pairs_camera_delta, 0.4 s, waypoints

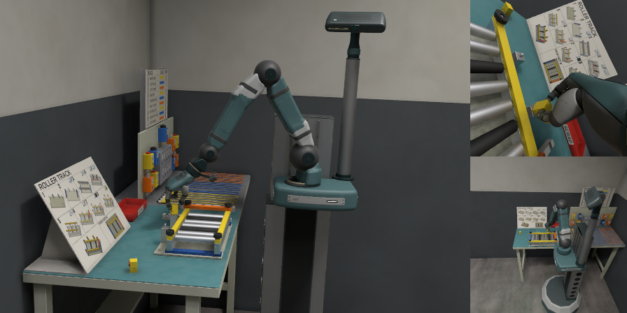R -225 183 1798, -17 91 38, -89 2 -45, 9, tips 16 30 124, 16 63 126, 7 45 63. Base. Camera 628, 4 -98 -19

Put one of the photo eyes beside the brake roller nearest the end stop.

position x=+0 y=-1 z=+1 rotation rx=-16.1 ry=+21.0 rz=-0.8 grip=-9 thumb thumb_x=+2 thumb_y=+15 thumb_z=-5 index index_x=+1 index_y=-15 index_z=-5 middle middle_x=+0 middle_y=+0 middle_z=+0
